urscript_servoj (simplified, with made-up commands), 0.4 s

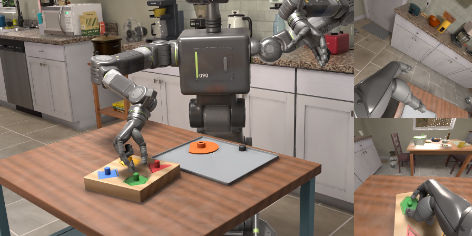R joints 95 32 -101 77 -137 57 -53, 717 -178 86, 46 39 -80, 65 -76 0, 18, tips 15 22 124, 15 65 125, 7 44 65, -10 41 57, -22 40 52. L joints 19 116 21 138 84 -81 166, 395 333 340, 79 -30 -53, -11 -93 36, 96, tips 15 12 123, 21 -106 124, 4 -106 125, -13 -107 122, -28 -104 102. Torso joints 239. Base. Camera 1944 170 595, -94 -17 -29, -16 99 -6
right: servoj([1.6502, 0.5567, -1.7553, 1.3422, -2.3994, 0.9886, -0.9289])
right: rq_move(208)
right: set_thumb([0.015, 0.022, 0.124])
right: set_index([0.015, 0.065, 0.125])
right: set_middle([0.007, 0.044, 0.065])
right: set_ring([-0.010, 0.041, 0.057])
right: set_little([-0.022, 0.040, 0.052])
left: servoj([0.3403, 2.0201, 0.3607, 2.4164, 1.4711, -1.4054, 2.9036])
left: rq_move(0)
left: set_thumb([0.015, 0.012, 0.123])
left: set_index([0.021, -0.106, 0.124])
left: set_middle([0.004, -0.106, 0.125])
left: set_ring([-0.013, -0.107, 0.122])
left: set_little([-0.028, -0.104, 0.102])
set_torso([0.239])
set_base([0.000, 0.000, 0.0000])

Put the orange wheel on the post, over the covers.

right: servoj([1.6985, 0.6483, -1.7726, 1.7492, -2.4732, 1.2486, -0.6999])
right: rq_move(124)
right: set_thumb([0.015, 0.002, 0.124])
right: set_index([0.015, 0.089, 0.125])
right: set_middle([0.006, 0.043, 0.074])
right: set_ring([-0.010, 0.040, 0.063])
right: set_little([-0.021, 0.039, 0.057])
left: servoj([0.3386, 2.0199, 0.3598, 2.4170, 1.4693, -1.4045, 2.9047])
set_base([0.000, 0.000, -0.0001])
